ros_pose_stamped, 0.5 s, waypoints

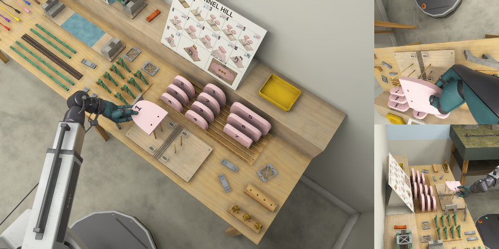R 627 196 171, 73 -67 -10, -11 3 -99, 9, tips 15 34 122, 21 60 122, 4 58 123, -12 57 119, -28 55 107. Base. Camera 381 -296 1386, 27 23 -93, 66 -76 0
pose: {position: {x: 0.6272, y: 0.1962, z: 0.1710}, orientation: {x: -0.315, y: 0.671, z: -0.622, w: 0.254}}
gripper: {position: 0.0094}
thumb: {thumb_x: 0.0152, thumb_y: 0.0344, thumb_z: 0.1216}
index: {index_x: 0.0212, index_y: 0.0596, index_z: 0.1221}
middle: {middle_x: 0.0044, middle_y: 0.0579, middle_z: 0.1227}
ring: {ring_x: -0.0117, ring_y: 0.0573, ring_z: 0.1185}
little: {little_x: -0.0281, little_y: 0.0555, little_z: 0.1073}
base: {forward: 0.0000, left: 0.0000, turn_left: 0.000}

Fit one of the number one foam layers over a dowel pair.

pose: {position: {x: 0.6281, y: 0.1957, z: 0.1608}, orientation: {x: -0.313, y: 0.673, z: -0.621, w: 0.253}}
gripper: {position: 0.0003}
thumb: {thumb_x: 0.0156, thumb_y: 0.0503, thumb_z: 0.1156}
index: {index_x: 0.0207, index_y: 0.0535, index_z: 0.1207}
middle: {middle_x: 0.0046, middle_y: 0.0525, middle_z: 0.1207}
ring: {ring_x: -0.0125, ring_y: 0.0566, ring_z: 0.1186}
little: {little_x: -0.0280, little_y: 0.0554, little_z: 0.1076}
base: {forward: 0.0000, left: -0.0001, turn_left: 0.000}
